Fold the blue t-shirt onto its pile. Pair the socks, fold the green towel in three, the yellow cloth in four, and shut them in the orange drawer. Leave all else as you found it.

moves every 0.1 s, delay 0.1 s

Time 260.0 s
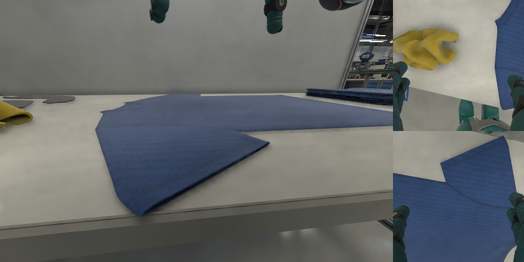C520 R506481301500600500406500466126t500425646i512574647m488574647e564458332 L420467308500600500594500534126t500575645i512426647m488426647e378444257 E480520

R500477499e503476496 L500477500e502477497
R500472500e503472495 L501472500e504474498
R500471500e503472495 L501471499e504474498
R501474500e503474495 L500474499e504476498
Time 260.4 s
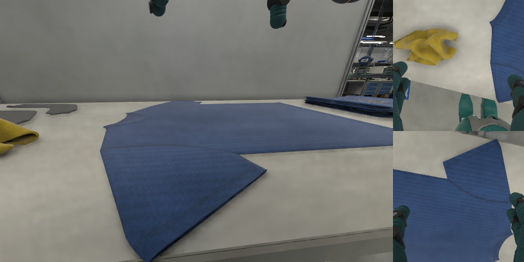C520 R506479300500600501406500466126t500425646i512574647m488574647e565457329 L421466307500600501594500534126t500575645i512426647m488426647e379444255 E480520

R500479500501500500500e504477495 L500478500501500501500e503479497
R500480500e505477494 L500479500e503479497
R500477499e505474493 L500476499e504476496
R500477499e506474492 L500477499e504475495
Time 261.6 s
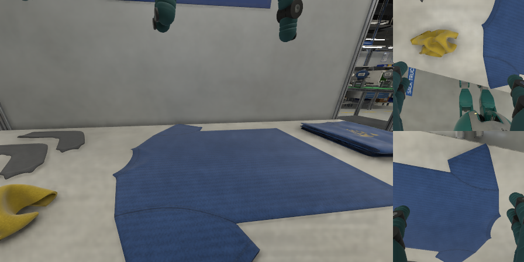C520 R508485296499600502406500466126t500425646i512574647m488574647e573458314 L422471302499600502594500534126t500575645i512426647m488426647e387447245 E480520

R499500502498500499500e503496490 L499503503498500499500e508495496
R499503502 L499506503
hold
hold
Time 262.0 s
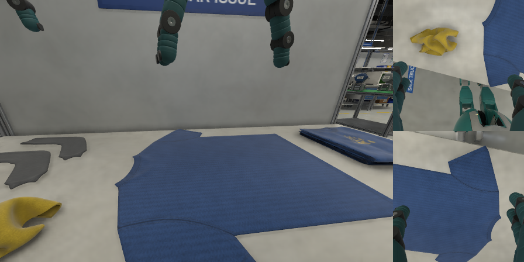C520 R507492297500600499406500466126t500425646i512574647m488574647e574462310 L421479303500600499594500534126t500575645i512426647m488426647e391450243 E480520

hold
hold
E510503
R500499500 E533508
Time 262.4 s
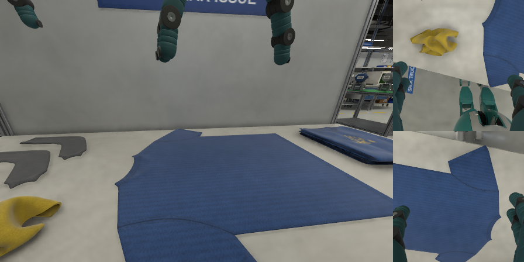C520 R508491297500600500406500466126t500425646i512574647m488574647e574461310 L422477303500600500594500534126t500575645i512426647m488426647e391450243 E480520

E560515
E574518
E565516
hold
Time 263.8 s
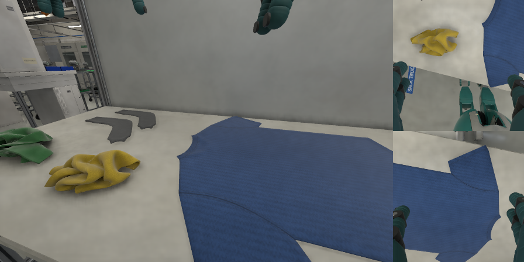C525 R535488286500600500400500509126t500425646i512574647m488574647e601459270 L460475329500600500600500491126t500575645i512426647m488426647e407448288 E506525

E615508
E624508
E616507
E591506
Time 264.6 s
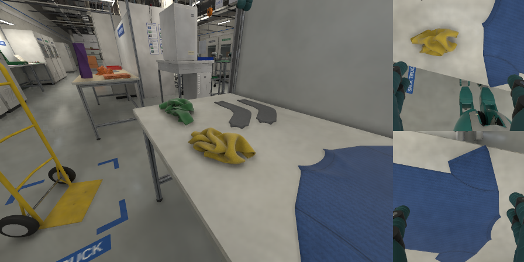C528 R563487249500600500430500571126t500425646i512574647m488574647e603458194 L533474330500600500571500429126t500575645i512426647m488426647e465447332 E546528

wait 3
E498500
E486500
E464500
E434500
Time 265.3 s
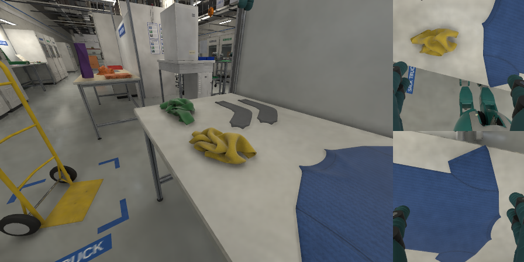C528 R563487249500600500429500571126t500425646i512574647m488574647e603458195 L532474330500600500571500430126t500575645i512426647m488426647e464447332 E545528

E404500
E378500
E357500
E345500
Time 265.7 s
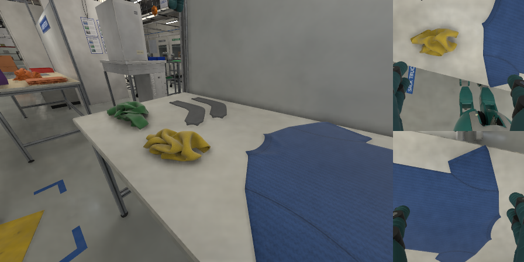C528 R551487271500600500409500541126t500425646i512574647m488574647e609458234 L494474336500600500591500460126t500575645i512426647m488426647e430447314 E524528

E340500
E344500
E355500
E375500
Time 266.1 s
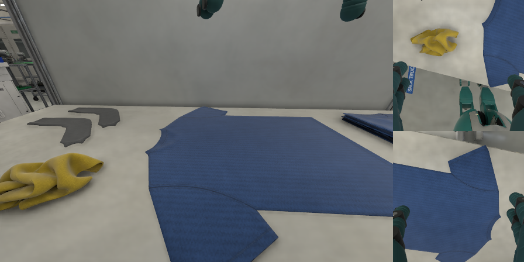C528 R513487296500600500404500474126t500425646i512574647m488574647e580458304 L428474309500600500596500527126t500575645i512426647m488426647e392447252 E485528

E401500
E432500
hold
hold
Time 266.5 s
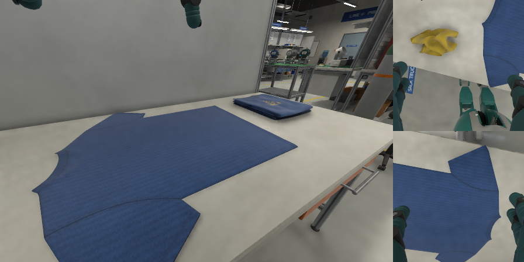C528 R481487296500600500427500432126t500425646i512574647m488574647e537458334 L399474268500600500573500568126t500575645i512426647m488426647e394447201 E457528

hold
hold
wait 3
B499499499
B497496497
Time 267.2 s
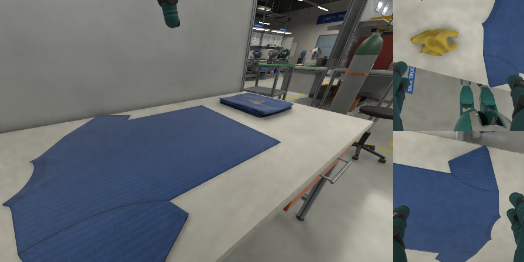C528 R477487295500600500430500428126t500425646i512574647m488574647e531458336 L397474263500600500569500572126t500575645i512426647m488426647e396447195 E454528

B493491494
L502499500 B488485491
B483480488
B479476484
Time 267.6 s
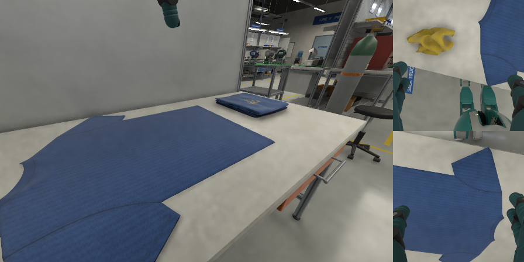C528 R477487295500600500430500428126t500425646i512574647m488574647e532458336 L397474263500600500569500572126t500575645i512426647m488426647e396447195 E454528

B476473482
B474470480
B472467478
B471466477
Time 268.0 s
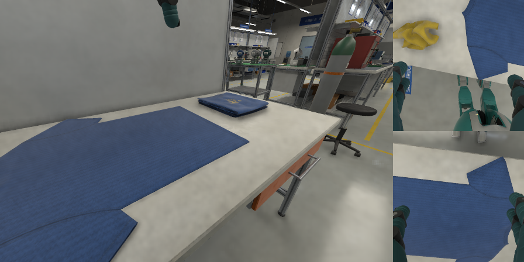C528 R477487295500600500430500428126t500425646i512574647m488574647e531458336 L397474263500600500569500572126t500575645i512426647m488426647e396447195 E454528

B470465477
B470465477
B471466477
B472468478
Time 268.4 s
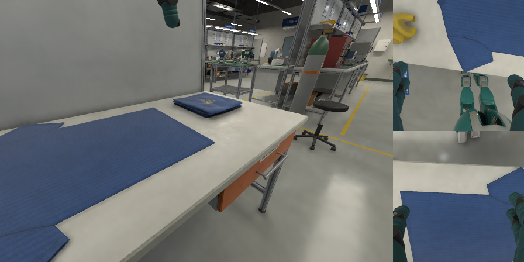C528 R477487295500600500430500428126t500425646i512574647m488574647e531458336 L397474263500600500569500572126t500575645i512426647m488426647e396447195 E454528

B474471480
B477474483
B481477485
B485482488
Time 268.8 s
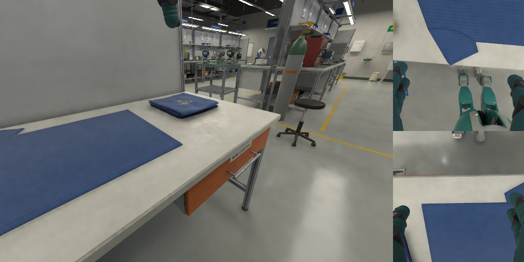C528 R477487295500600500430500428126t500425646i512574647m488574647e531458336 L397474263500600500569500572126t500575645i512426647m488426647e395447195 E454528

B489487491
B493492495
hold
hold
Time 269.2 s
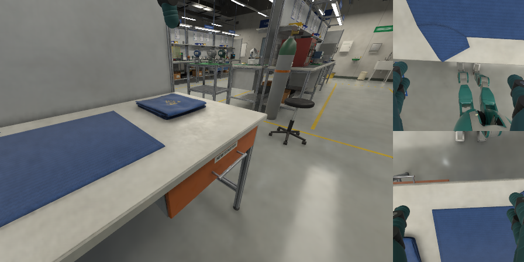C528 R477487295500600500430500428126t500425646i512574647m488574647e531458336 L397474263500600500569501572126t500575645i512426647m488426647e395447195 E454528

hold
hold
hold
hold
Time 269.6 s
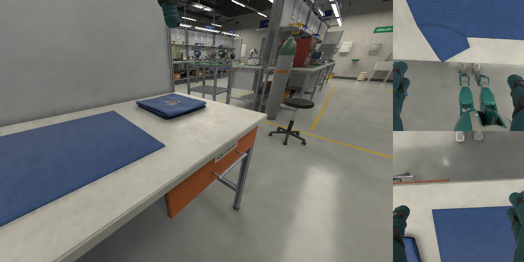C528 R477487295500600500430500428126t500425646i512574647m488574647e531458336 L397474263500600500569500572126t500575645i512426647m488426647e396447195 E454528

hold
hold
E503500
E520502
E550504
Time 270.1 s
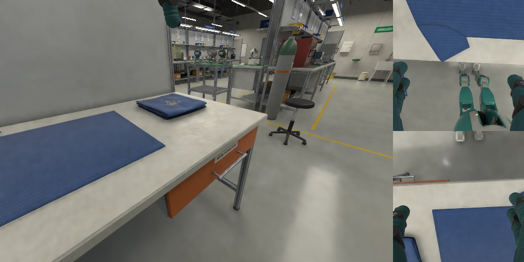C528 R477487295500600500430500429126t500425646i512574647m488574647e532458336 L397474264500600500570500572126t500575645i512426647m488426647e395447196 E455528

E584507
E612510
E624511
E620510
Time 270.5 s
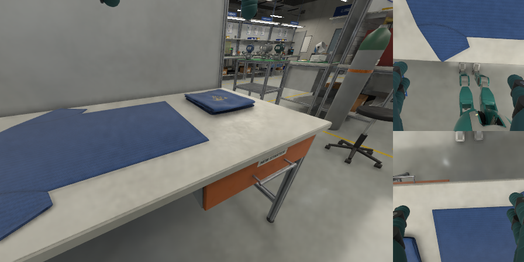C530 R502487298500600500409500458126t500425646i512574647m488574647e567458317 L416474297500600500591500542126t500575645i512426647m488426647e390446235 E476530

E598508
E563506
hold
hold
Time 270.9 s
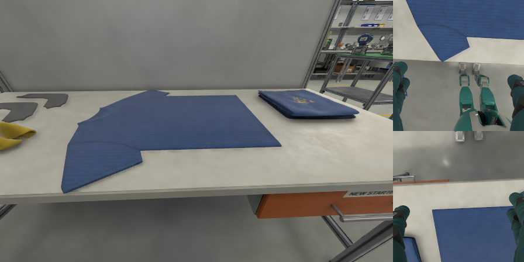C532 R528486291500600500400500497126t500425646i512574647m488574647e596457283 L449473324500600500600500503126t500575645i512426647m488426647e401446277 E499532

hold
hold
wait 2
R508508514500493500500t500502500i500498500m500498500e508498495 L496511497500493500500t500497500i500503500m500503500e490498494
R515517527500487500500t500504502i500497501m500497501e515495490 L492523493500487500500t500494502i500504502m500504502e482496488
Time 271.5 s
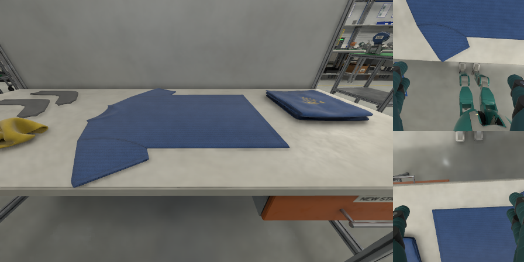C532 R530486290500600500400500500126t500425646i512574647m488574647e597457280 L451473325500600500600500501126t500575645i512426647m488426647e402446279 E500532

R517520531500485500500t500516505i500488504m500488504e515494490 L490527492500484500500t500497500i500503500m500503500e480495486
R517518530500484500500t500504500i500496500m500496500e511494492 L490525492500484500500t500496501i500504501m500504501e482498488
R517519530500484500500t500499498e507501495 L490526493500484500500t500485504i500512503m500512503e484505491
R515518529501484500500t500496497i500502498m500502498 L491525493500485499500t500497499i500503499m500503499
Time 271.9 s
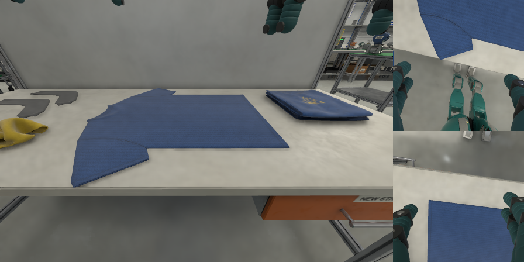C532 R536494303500600499402500478113t500436649i512566649m488566649e603455277 L447483322499600500597501523122t500570646i512431648m488431648e394444274 E500532

R515519528501484500500t500500498i500499498m500499498 L491525493500485499500
R514520526500484500500t500503499i500497499m500497499 L491525493500484500500t500504497i500498498m500498498
R514519525500484499500t500505500i500496500m500496500 L492524494500484500500t500499499i500502499m500502499
R513518524501484499500t500504500i500495500m500495500 L493524494500484500500t500496500i500504500m500504500
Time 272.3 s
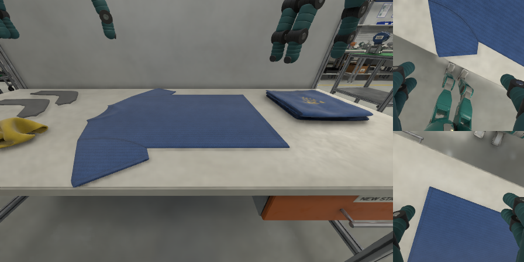C532 R543502315499600499411499455114t500433646i512565647m488565647e604459276 L443495319500600500589500546114t500566646i512435647m488435647e388448271 E500532

R512518523501484500500t500503500i500495500m500495500 L493524494500484500500t500495500i500504500m500504500
R512519522500484500500t500506500i500495500m500495500 L493523495500485500500i500504500m500504500
R511519521500484500500t500502500i500495500m500495500 L493523495499485500500i500504500m500504500
R510519519500484500500t500505500i500495500m500495500 L493523495500484500500t500495500i500504500m500504500
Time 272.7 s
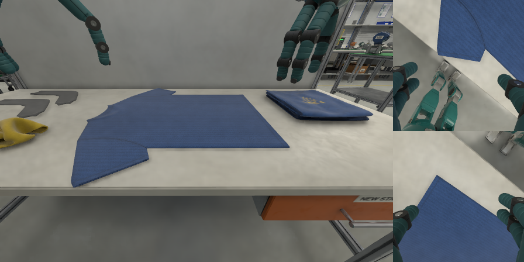C532 R548510326500600500424500435103t500439646i512559647m488559647e603464277 L440505316500600500575500566104t500561646i512440647m488440647e384452268 E500532

R510518518501484500500t500507500i500495500m500495500 L494523495500484500500t500492500i500504500m500504500
R510518517501484500500i500495500m500495500 L495522495500485499500t500494500i500504500m500504500
R509519515500484499500i500495500m500495500 L495522496500485499500t500494500i500504500m500504500
R507518514500484500500t500504500i500495500m500495500 L495522497500484500500i500508500m500508500
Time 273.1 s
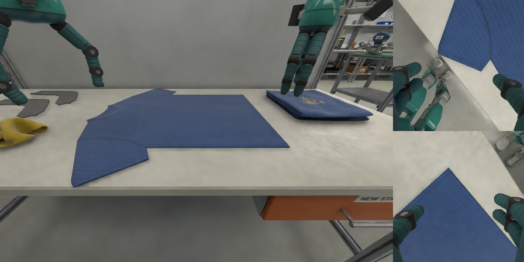C532 R553518334500600500442500418090t500446646i512553647m488553647e601468278 L437515314500600500558500582093t500554646i512444647m488444647e381456266 E500532

R507518513500485500500t500501500i500495500m500495500 L496521497500484500500t500494500i500504500m500504500e498504498
R507518511500485500500t500505500i500495500m500495500 L497521497500485500500t500497500i500504500m500504500
R505518510501484500500t500503500i500495500m500495500 L497520497500485500500t500494500i500504500m500504500
R504518508501484500500t500507500i500495500m500495500 L498521497500484500500t500497500i500504500m500504500
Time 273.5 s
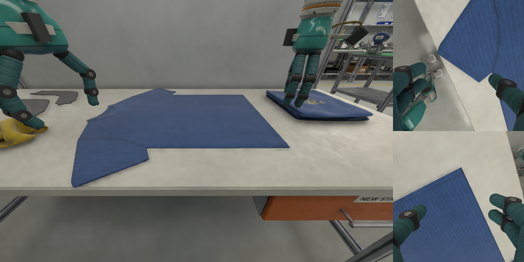C532 R556527340500600499463499407081t500449646i512547647m488547647e599471280 L435525313500600500536500593082t500549646i512450647m488450647e380459265 E500532

R503518507500484500500t500503500i500495500m500495500 L498521498500484500500t500494500i500505500m500505500
R503518505500484500500t500506500i500495500m500495500 L498520499500485500500i500505500m500505500
R502518504500484500500t500507500i500495500m500495500 L499520499500485500500t500494500i500505500m500505500
R501517502500486499500i500494500m500494500 L500519499500485500500i500505500m500505500
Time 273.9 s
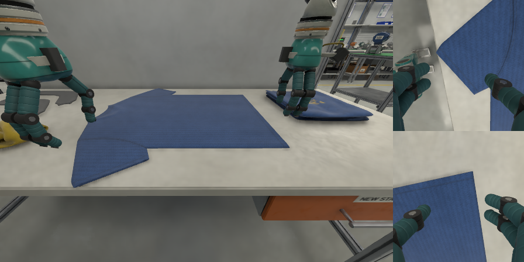C532 R557535343500600500487500401070t500455646i512542647m488542647e597475280 L434534312500600500513500599070t500543646i512455647m488455647e379463265 E500532

R501517501500491499500t500502500i500497500m500497500 L500519500500491500500t500496500i500505500m500505500
R500518500t500504499i500497500m500497500 L500519500t500497500i500505500m500505500
R500518500t500512498i500491499m500491499 L500519500t500499500i500501500m500501500
R500517500t500502500i500499500m500499500 L500518500t500492498i500506499m500506499
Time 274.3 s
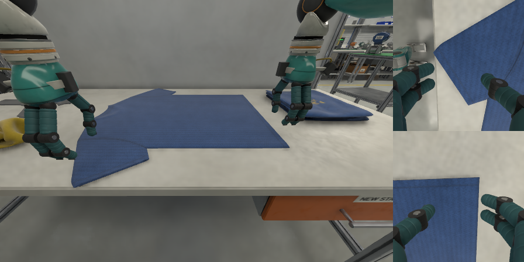C532 R557544343500600500501499400057t500462645i512536647m488536647e595480281 L434544312500600500499500600059t500538646i512462647m488462647e380468266 E500532

R500517500t500506499i500494499m500494499e499505500 L500517500t500497500i500503500m500503500
R500518499t500499501i500500501m500500501 L500517500t500494499i500505499m500505499
R500517500 L500516500t500488498i500510499m500510499
R500516500 L500515500t500498500i500502500m500502500
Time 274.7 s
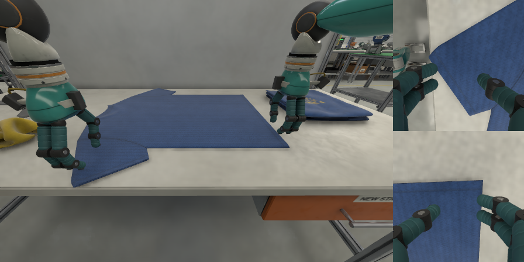C532 R557551343500600500501500400048t500467645i512532647m488532647e595483281 L434551312500600500499500600048t500532645i512466646m488466646e381472266 E500532

R500509500i500501500m500501500 L500509500t500505501
R500503500 L500503499
hold
hold
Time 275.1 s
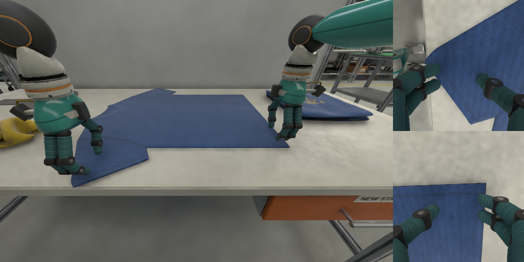C532 R557555343500600500501500400050t500466646i512533647m488533647e594484280 L434555312500600500499500600048t500533645i512468646m488468646e381473266 E500532

hold
R500502500 L500501500
R500503500 L500503500
R500503500 L500504500
R500503500 L500503500
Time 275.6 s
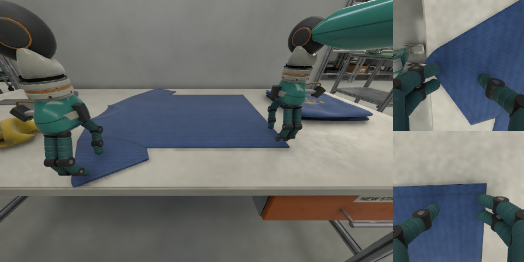C532 R557555343500600500501500400050t500466646i512533647m488533647e594484280 L434555312500600500499500600049t500534645i512468646m488468646e381474266 E500532

R500504500 L500503500
R500504500 L500503500
R500503500 L500503501
R500503500 L500503501
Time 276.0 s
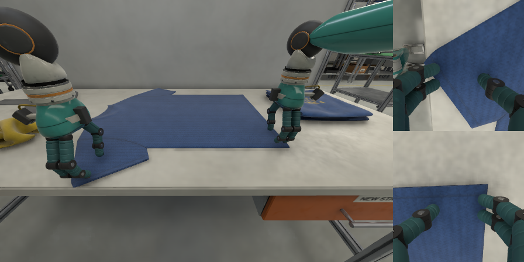C532 R557557343500600500501500400050t500466646i512533647m488533647e594485280 L434557312500600500499500600049t500534645i512468646m488468646e381474266 E500532

R500503500 L500503500
R500503500 L500503500
R500503500 L500503500
R500504500 L500504500
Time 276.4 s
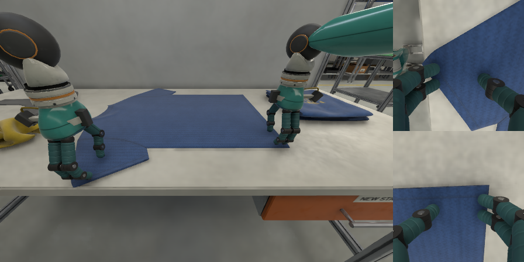C532 R557558343500600500501500400050t500466646i512533647m488533647e593486280 L434558312500600500499500600049t500534645i512468646m488468646e381475267 E500532

R500504500 L500504500
R500504500 L500503499
R500503500 L500503499
R500504500 L500504500
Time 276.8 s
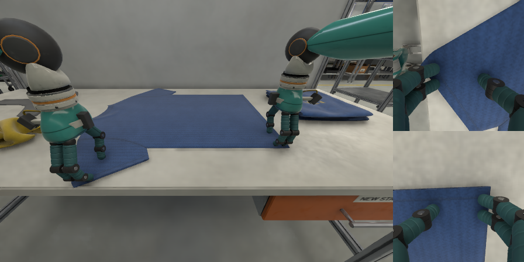C532 R557560344500600500501500400050t500466646i512533647m488533647e593487280 L434559312500600500499500600049t500534645i512468646m488468646e381476267 E500532

Lm500499501
Li500499501
Lm500499501
Lm500498501
Rm500499500
Li500498500
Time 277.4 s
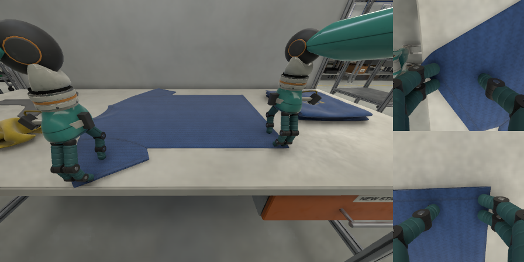C532 R557560344500600500501500400050t500466646i512533647m488533646e593487281 L434560312500600500499500600050t500534645i512467646m488468646e382476267 E500532

hold
Rt500502500i500497500m500497500 Lt500497500i500501500m500501501
Rt500507498i500495499m500495499 Lt500493499i500505500m500505500
R500503500t500514497i500490498m500490498 L500503500t500486497i500511498m500510498
Rt500517496i500487498m500488498 L500502500t500482495i500514497m500514497
Rt500514497i500488498m500489498 Lt500487497i500512498m500511498
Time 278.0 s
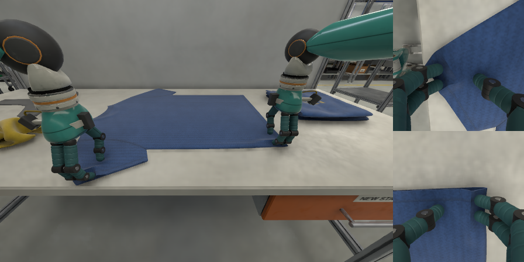C532 R557560344500600500501500400029t500478643i512524645m488524645e593487281 L434560312500600500499500600028t500522643i512477645m488476644e382476267 E500532

Rm500493499 Lt500494500i500506500m500506500
Rt500502501i500497501m500496501 L500501500t500500502m500502501
R500502499t500498502m500499501 L500502500t500502502
R500503500t500497502i500501501m500500501 L500503500i500500501m500500501
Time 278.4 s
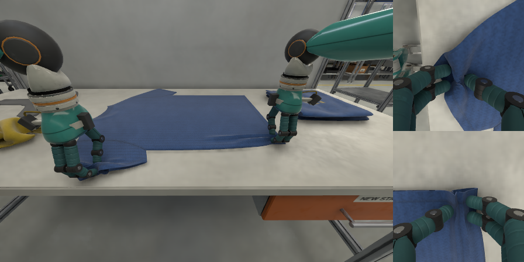C532 R557560344500600500501500400015t500485643i512517645m488518645e593487280 L434560312500600500499500600017t500517643i512483645m488482644e382476267 E500532

R500504500t500498502i500501501m500501501 Lt500502501
Rt500497501i500502501 L500504500t500503501i500499501m500499501
R500505500t500497501
Rt500497501i500502501m500502501 Lt500503501i500498501m500498501
Rt500496502i500503502m500503502 Lt500504502i500497502m500497502
R500504500t500493502i500506502m500506502 Lt500507502i500494502m500494502
Rt500491502i500508502m500507502 L500503500t500508502i500492502m500492502
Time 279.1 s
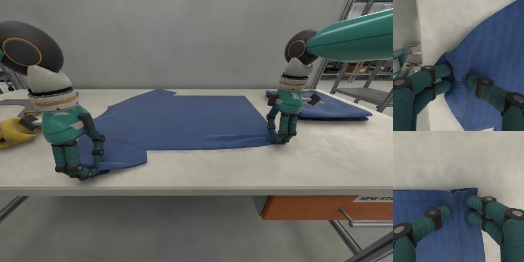C532 R557560344500600500501500400018t500482644i512518645m488518645e593487281 L434560312500600500499500600020t500519644i512482645m488482645e382477267 E500532

Rt500491501i500508501m500508501 Lt500508501i500492501
Rt500492501i500508501m500507501 Lt500507501i500492501m500493502
R501504499t500493501i500507501m500507501 L499503500i500493501m500493502
R501503499i500506501 Lt500504501i500494501m500493502
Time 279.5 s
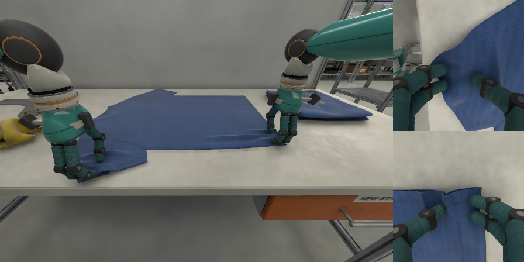C532 R557560344500600500501500400032t500474645i512524646m488524646e593487281 L434560312500600500499500600032t500526645i512476646m488478646e382476267 E500532

Rt500500501i500501501m500501501 Lt500499501i500500501m500498501
Rt500508498i500494499m500494499 Lt500493498i500505499m500504499
Rt500520494i500485496m500485496 L500503499t500485495i500512497m500511497
Rt500528488i500478492m500478492 Lt500479492i500516495m500516495
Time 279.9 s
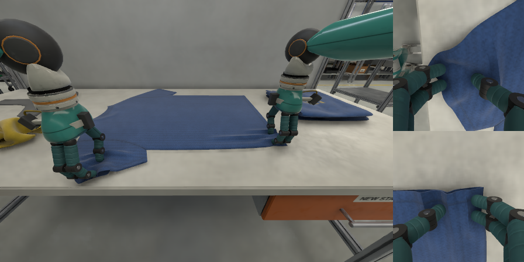C532 R557560344500600500501500400028t500477644i512522646m488522645e593487281 L434560312500600500499500600028t500523644i512477646m488478645e382476267 E500532

Rt500521491i500482494m500483494 Lt500482493i500515496m500515496
Rt500509497i500490498m500490498 Lt500490497m500510498
R500502500t500500502i500497501m500497501 L500502500t500499502i500503501m500503501
R500504500t500497503i500500501m500500502 L500503500t500502503i500500502m500500502
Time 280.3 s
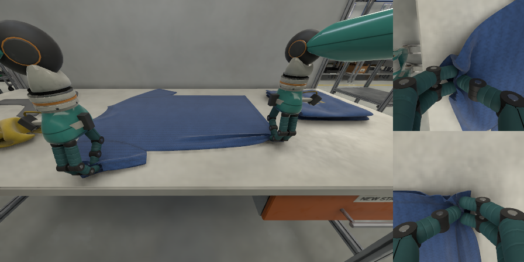C532 R558561344500600500501500400000t500494639i512509643m488508642e593487280 L434560312500600500499500600000t500507640i512491643m488491643e382476267 E500532

R500505500t500496503i500501501m500502502 L500504500t500503503i500499502
R500506499t500495504i500502502m500502502 L500505500t500504503i500498502m500499502
Rt500494503i500503502m500503502 Lm500498502
Rt500495503m500504502 Lt500504502i500497502
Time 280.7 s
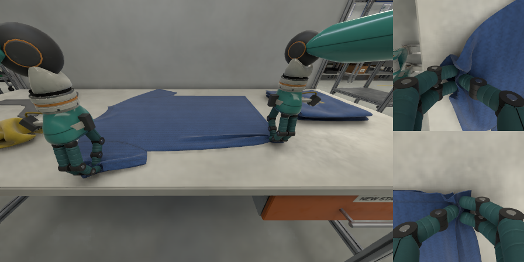C532 R557561344500600500501500400000t500491642i512509644m488508643e593488281 L434560312500600501499499600001t500509642i512491644m488492644e382477267 E500532

R500506500t500495503i500503502m500504502 Lm500497502
R500505500t500494503i500504502m500505502 L500505500t500505502i500496502m500496502
Rt500492503i500507502m500507502 L499504500t500507502i500493502m500493502
R500505499t500491503i500508502m500508502 L499503500t500509503i500492503m500491503
R500504499t500491503i500508502m500508502 Lt500509503i500492503m500490503
Rt500491504i500508503m500508503 Lt500508502i500492502m500491502
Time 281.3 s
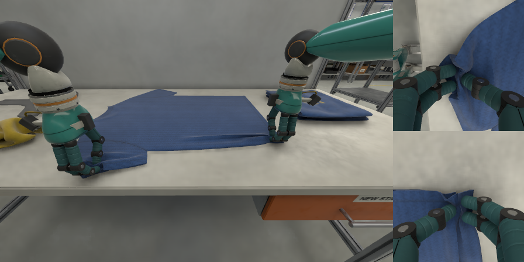C532 R557560344500600500501500400007t500488643i512512645m488512644e593487281 L434560312500600500499500600008t500513644i512488645m488489645e382477267 E500532

R501504500t500494502i500505502m500505502 L500503499t500503501i500496501m500496501
R501504500t500502500i500498500m500498500 Li500498501
Rt500510497i500492498m500492498 Lt500495499i500504500m500503500
R500503500t500514494i500489496m500489496 Lt500488496i500509498m500508498
